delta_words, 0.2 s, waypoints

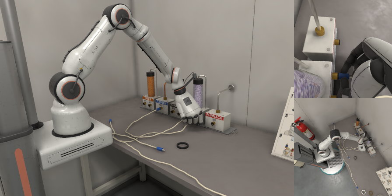R 237 517 1231, 19 86 47, 36 38 -85, 0, tips 17 50 154, 27 78 156, 9 64 89, -14 62 79, -31 60 72. Base. Camera 549, -2 29 96, 100 5 0

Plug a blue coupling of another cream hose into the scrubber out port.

R right 5 up 1 away 4 tipaway 0 close 1t510526487i505477485m500500500r500500500l501500500 B500500500
